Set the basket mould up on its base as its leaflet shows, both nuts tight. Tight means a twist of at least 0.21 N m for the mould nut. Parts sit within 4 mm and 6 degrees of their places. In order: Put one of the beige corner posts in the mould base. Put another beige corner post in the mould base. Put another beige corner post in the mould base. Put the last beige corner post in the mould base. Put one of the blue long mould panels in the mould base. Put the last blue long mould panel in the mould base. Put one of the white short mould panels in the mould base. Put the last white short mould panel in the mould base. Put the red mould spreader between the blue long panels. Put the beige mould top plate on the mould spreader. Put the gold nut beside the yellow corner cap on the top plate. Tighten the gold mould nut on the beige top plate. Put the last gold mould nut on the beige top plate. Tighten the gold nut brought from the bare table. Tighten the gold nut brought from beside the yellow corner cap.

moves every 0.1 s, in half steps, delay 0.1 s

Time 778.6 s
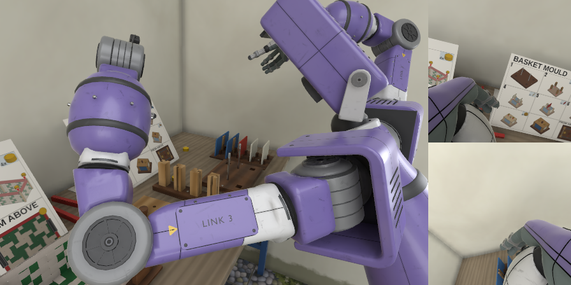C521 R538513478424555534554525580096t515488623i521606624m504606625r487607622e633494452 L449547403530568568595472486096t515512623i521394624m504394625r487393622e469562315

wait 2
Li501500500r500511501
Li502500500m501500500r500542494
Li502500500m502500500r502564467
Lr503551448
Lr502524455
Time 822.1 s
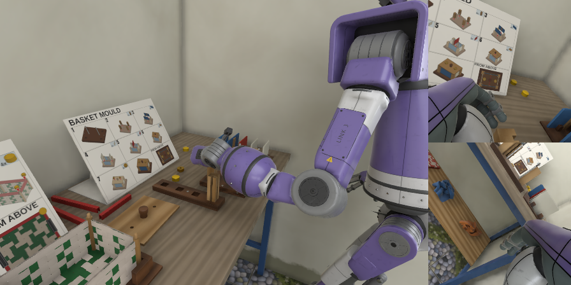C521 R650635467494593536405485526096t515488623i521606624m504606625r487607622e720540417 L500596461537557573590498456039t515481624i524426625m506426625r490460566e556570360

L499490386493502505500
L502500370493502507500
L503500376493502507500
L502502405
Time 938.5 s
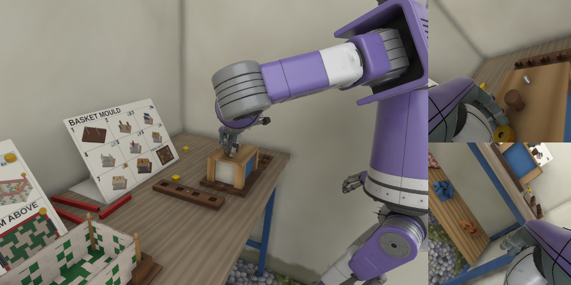C521 R650635467494593536405485526096t515488623i521606624m504606625r487607622e720540417 L518593466498600509517509402021t514471624i524435625m506436625r490457556e512519368

L500496500500552498500
L500498500500548500500t501483495m500509496
L498498500500546500500t500488497i499506499m501507497
L498498500500548500500t500489497
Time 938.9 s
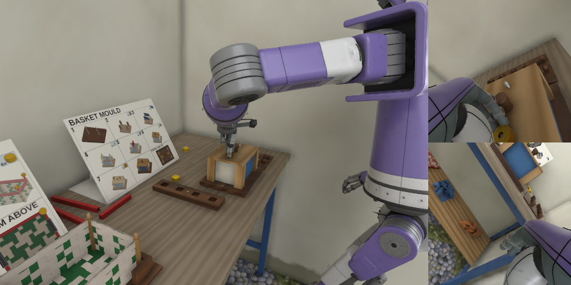C521 R650635467494593536405485526096t515488623i521606624m504606625r487607622e720540417 L517593466502600510482510402021t515472624i524435625m505436625r490457556e510514371

L500498500500548500500t500488496
L500498500500552500500t500485496i498508498m500508497
L500498500500566500500t499487496i499507498
L500496500500578498500t499489497m500507497
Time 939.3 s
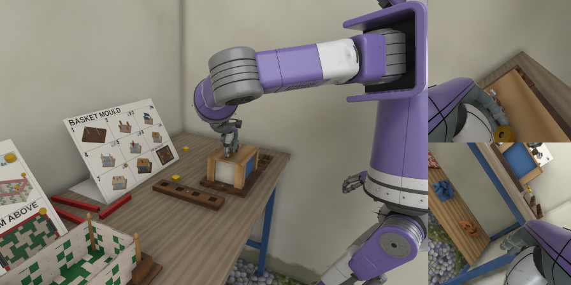C521 R650635467494593536405485526096t515488623i521606624m504606625r487607622e720540417 L517593466505600508447510416021t515471624i524435625m506436625r490457556e509517376

L500496502500584498500t499487496m500508496
L500498502500588500500t500485495i498508497m500509496
L500496500500586500500t500482495i498509497m500510496e500510589
L500496500500586500500
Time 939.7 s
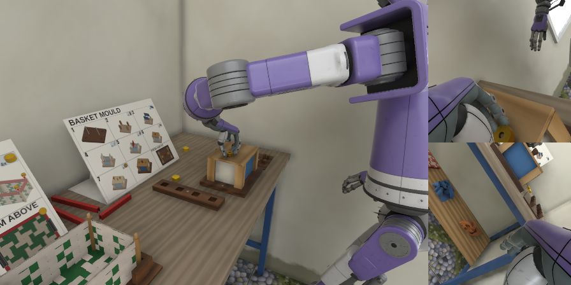C521 R650635467494593536405485526096t515488623i521606624m504606625r487607622e720540417 L517593466510599504408511461021t514472624i524435625m506436625r490457556e509522392

L500496502500586502500
L500496502500584502500e517500595
L502498502500586502500
L502498500498582500500
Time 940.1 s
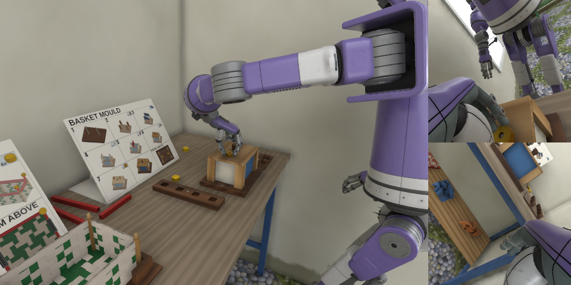C521 R650635467494593536405485526096t515488623i521606624m504606625r487607622e720540417 L517593466510599499403510520021t514471624i524435625m506436625r490457556e512523411

L500500500498572500500
L500500500498554502500
L500500500500530502500
Lt501484495i498507498m500509496
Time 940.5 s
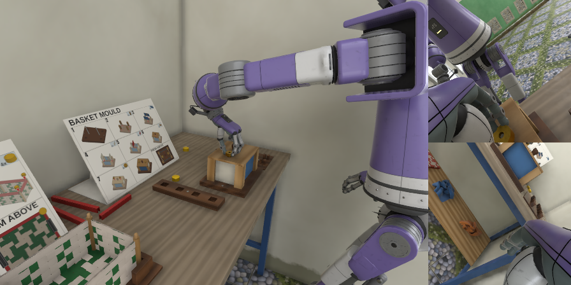C521 R650635467494593536405485526096t515488623i521606624m504606625r487607622e720540417 L517593466509599495417511555021t514472624i524435625m506436625r490457556e515523421

Lt500488497i498505499m500507497
hold
Lt500491498i499505499m500505498
L500498500t500497499i500502499m500502499
L500496500t500501500i501500500m500499500
L500492500t500501500i500499500m500499500
L500486500500498500500t500501500i500498500m500498500e494486497
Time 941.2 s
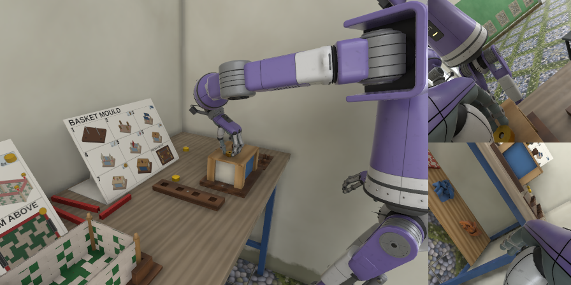C521 R650635467494593536405485526096t515488623i521606624m504606625r487607622e720540417 L517592466509599494418510556024t514473624i524434625m505434626r490457556e515523421

L500482498500484500500t500502500i500498500m500498500e491484484
L500482498500462500500t500504500i500496500m500495500r500501502e486490467
L498488498500432500500r500501505e477496437
L498496498500404500500m501497500r500501505e471500407
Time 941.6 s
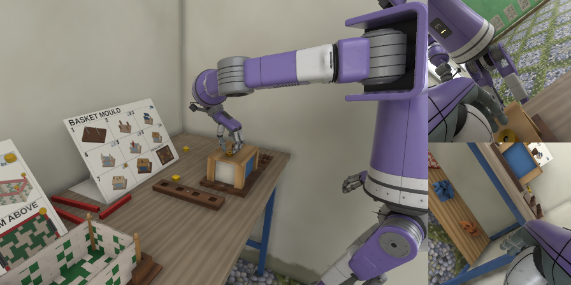C521 R650635467494593536405484526096t515488623i521606624m504606625r487607622e720540417 L518589466509599495412510546029t514475624i524431625m505432626r490457556e513521418

L499498496500392500500t501501500r500501506
L498496498502390500500r500501505
L500498498502390498500r500501504e490486378
L500500498502388498500
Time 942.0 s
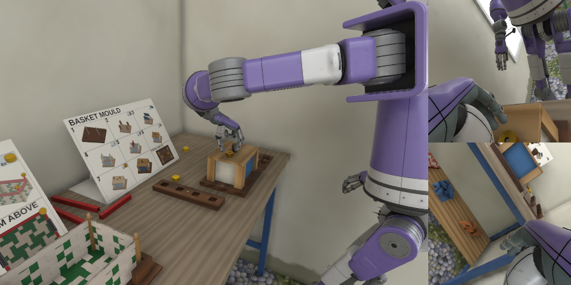C521 R650635467494593536405485526096t515488623i521606624m504606625r487607622e720540417 L517589466509600503406509467033t515478624i524429625m506429626r490459564e508519391

L502500498502390500500
L503502496500394500500e508468412
L502498498502416500500
L502498500504438501500
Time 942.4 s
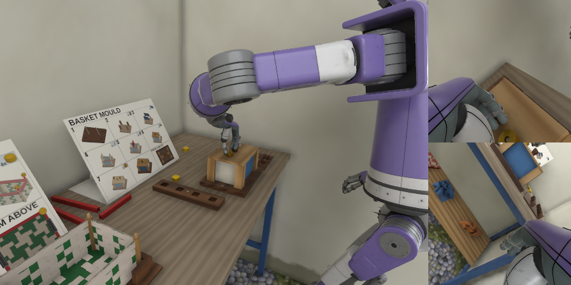C521 R650635467494593536405484526096t515488623i521606624m504606625r487607622e720540417 L517589465504600508454509412033t515478624i524429625m506429626r490460565e509514373

L502500500502452500500
L502500500500456498500e500484488
L504498501500454498500
L504500501500452500500
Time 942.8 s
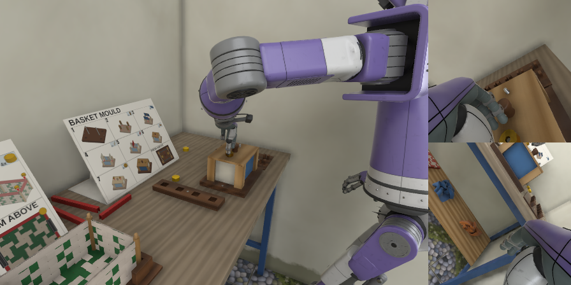C521 R650635467494593536405485526096t515488623i521606624m504606625r487607622e720540417 L517589465501600509483510402033t515478624i524429625m506429626r490460565e510511371

L500498500502448500500
L498500502502446500500
L498500502500442500500
L500500502500424502500
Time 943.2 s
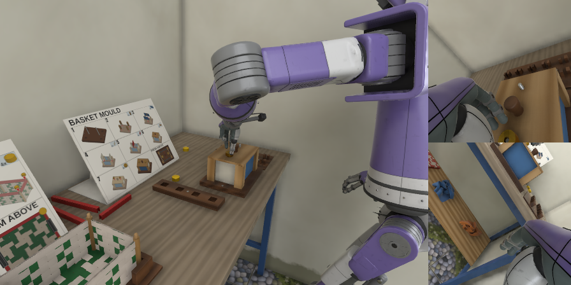C521 R650635467494593536405485526096t515488623i521606624m504606625r487607622e720540417 L518589465498600510523510403033t515478624i524429625m506429626r490460565e511516369

L502498502500404502500e494536556
L501498504502390502500
L499500504502390502500
L502510502500388500500e506556619
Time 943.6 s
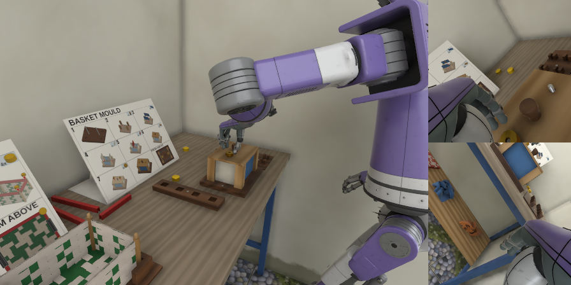C521 R650635467494593536405485526096t515488623i521606624m504606625r487607622e720540417 L517588466492599507578510438033t515478624i524429625m506429626r490460565e510525383

L502516502500390500500e516554621
L502518502498414502500
L502520500496438501500
L500514500498466502500
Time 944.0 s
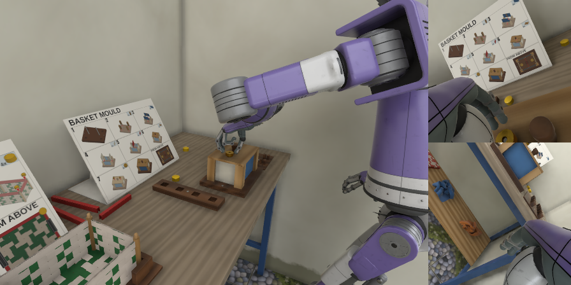C521 R650635467494593536405485526096t515488623i521606624m504606625r487607622e720540417 L518591466490599501599510501033t515478624i524429625m506429626r490460566e513534402

L500506500
hold
hold
Lt500495500i499505500m500506500
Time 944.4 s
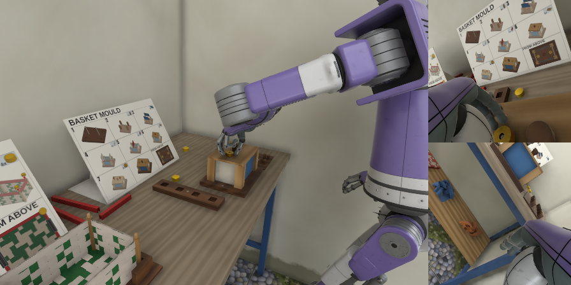C521 R650635467494593536405485526096t515488623i521606624m504606625r487607622e720540417 L518593466489599499599511511033t515478624i524429625m506429626r490460566e514535403

hold
Lt500495500i500505500m500506500
Lt499500500i500505500m500506500
Lt500501500i500505500m500501500
Lt500499500i500501500m500502499
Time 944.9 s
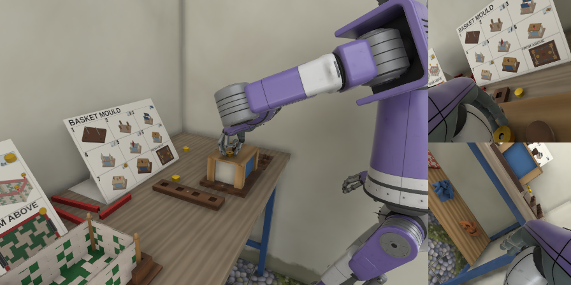C521 R650635467494593536405485526096t515488623i521606624m504606625r487607622e720540417 L517592466489599499599511511025t515475625i524436626m507435626r490460566e514535403

Lt501490498i499502499m500505498
Lt501484496i499505498m499508497r500500497
L502502500500504498500t501484496i499506498
L500500500500516500500i499507498m499509497r500500497
L500500498500532500500r500500497
L498500498500550500500
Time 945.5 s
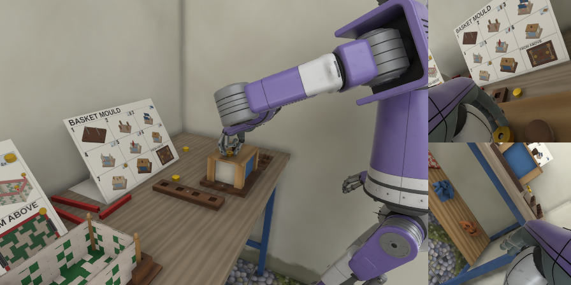C521 R650635467494593536405485526096t515488623i521606624m504606625r487607622e720540417 L518593466489599500599511503021t516472624i524436625m506435626r490460562e513534400

L498498498500566500500r500500497e483464438
L498498498500578500500t499484495i499507498m500509496r500499497
L498498498500582500500t499482495i499508498m500510496
L498498498500584500500t499480493i499509497r500499498
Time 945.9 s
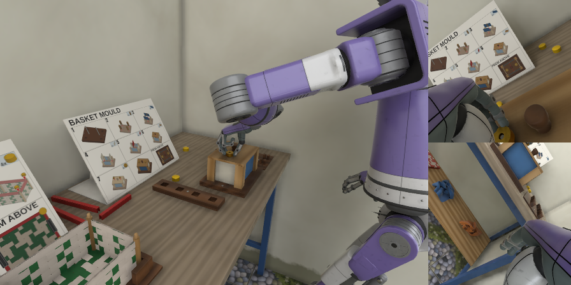C521 R650635467494593536405484526096t515488623i521606624m504606625r487607622e720540417 L518593466490599504592510463021t517472624i524437625m505436626r490459559e511529390

L498498498500586500500t498480494r500499498
L498498498500588498500e503452429
L498498498500586498500m500511496r500499499
L498498498500584498500
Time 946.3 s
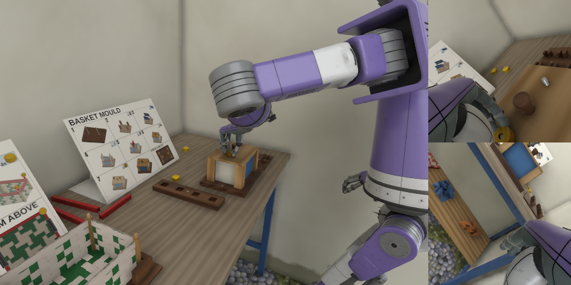C521 R650635467494593536405484526096t515488623i521606624m504606625r487607622e720540417 L518593466495600508549510414020t516472624i524437625m505436626r490458556e511518372

L498498498500576498500
L498498500502556498500
L498498500502538498500e492466511
L500498500500532500500t498483495i498508498
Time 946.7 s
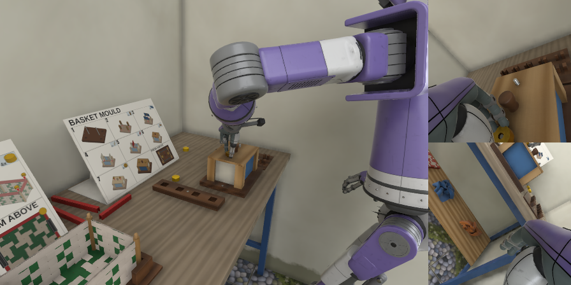C521 R650635467494593536405485526096t515488623i521606624m504606625r487607622e720540417 L518593466500599510504510401020t516471624i524437625m505435626r490457556e510512371

L498498500500530500500t498487496i499506498m501509496
L498498500500530500500
L496498499500532500500
L498498500500534500500t499485496m499510496
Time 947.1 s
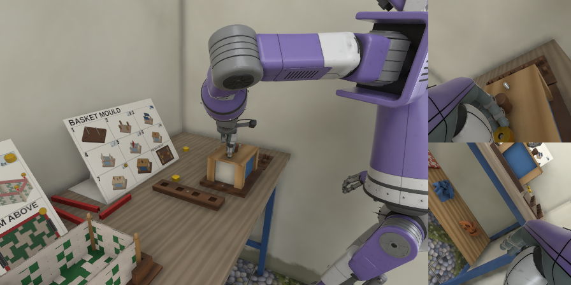C521 R650635467494593536405485526096t515488623i521606624m504606625r487607622e720540417 L518592466502599510486510402021t515472624i524437625m507435626r490457556e509507375

L498498500500536500500t499483495i498508498m499511496e503536494
L498498500500538500500t499481494i498509498m499512495
L498498500500542500500
L498498502500558500500i498509497
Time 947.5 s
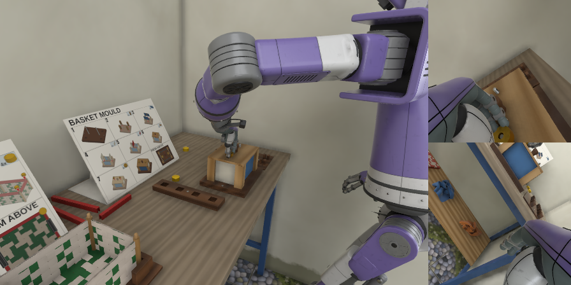C521 R650635467494593536405484526096t515488623i521606624m504606625r487607622e720540417 L518592465504599509459510410020t516472624i524437625m506435626r490457556e509512376

L498498502500576500500
L498498502500586500500
L498496502500588500500
L498496502500586500500e501514592
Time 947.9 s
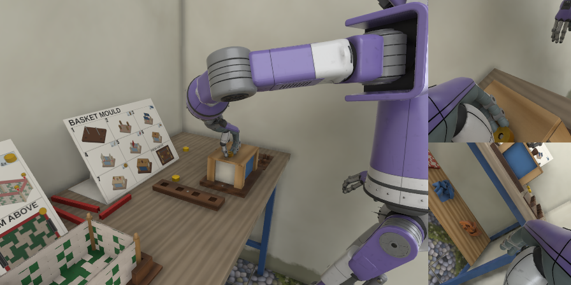C521 R650635467494593536405485526096t515488623i521606624m504606625r487607622e720540417 L518593465508599507424510436020t516472624i524437625m506435626r490457556e508516385

L497496504498586500500
L499496504498588500500
L499496504498586500500e519506597
L500498502500586500500
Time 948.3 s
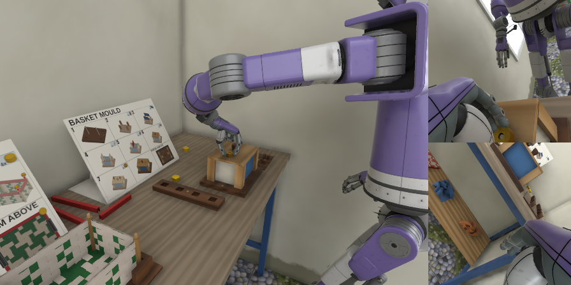C521 R650635467494593536405485526096t515488623i521606624m504606625r487607622e720540417 L517593466511599501401511499020t516472624i524437625m506435626r490457556e510520408

L502498502500584502500e527494586
L502498502498570502500
L502500502498550502500
L500500502498528500500t497481494
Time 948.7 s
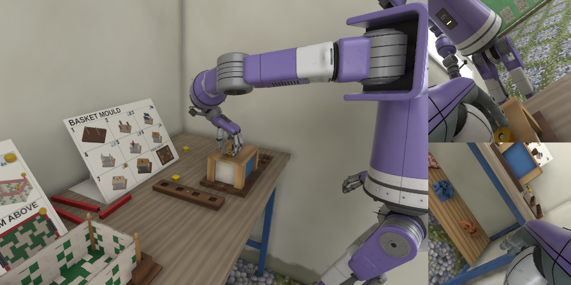C521 R650635467494593536405484526096t515488623i521606624m504606625r487607622e720540417 L517593466509599495413510549020t516472624i523437625m506436626r490457556e515519422

hold
hold
Lt497482494
L502498500t498491498i499504499m500506498
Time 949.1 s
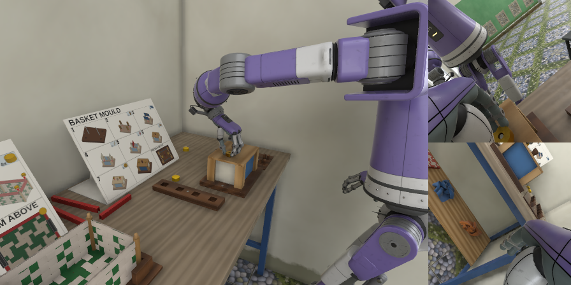C521 R650635467494593536405485526096t515488623i521606624m504606625r487607622e720540417 L517593466509599495418511556020t516472624i523436625m506435626r490457556e515519423

L502496500t500501500i500499500m500500501
L500490500m500499500
L500486500500498502500t500501500i500498500m500498500
L500484498500482502500t500502500i500498500m500498499
L500484498501462504500t500503500i500497500m500497500e480484464
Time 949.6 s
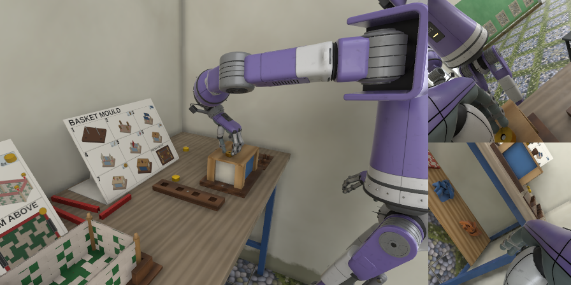C521 R650635467494593536405485526096t515488623i521606624m504606625r487607622e720540417 L517591466508600495417510555024t516473624i524434625m506434626r490457556e514518421

L500490498503432507500t499504500i500495500m500495499r500501504e472482432
L502496498502406509500r500502506e467484404
L501498496502390511500r500502507
L500500498500390510500r500501505
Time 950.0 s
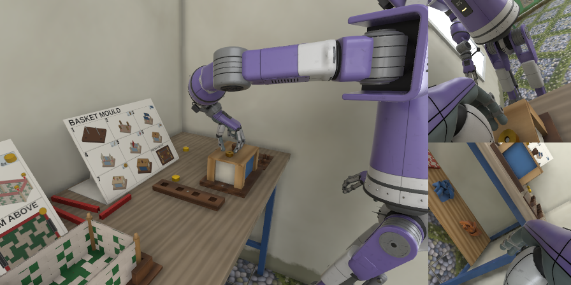C521 R650635467494593536405485526096t515488623i521606624m504606625r487607622e720540417 L517589466505600499401505515032t515477624i524430625m506429625r490459559e510515410

L502498500499390506500r500500504e491480395
L502502500499388504500m500501500
L500500500502398502500
L500502498502404500500e502472435
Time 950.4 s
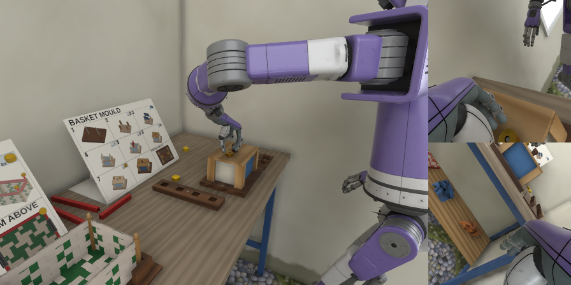C521 R650635467494593536405484526096t515488623i521606624m504606625r487607622e720540417 L517589466499600499419499442034t515478624i524429625m506428625r490459565e507512389

L500500498502418500500
L502500500500430500500
L502498500500442498500
L502500500500444498500
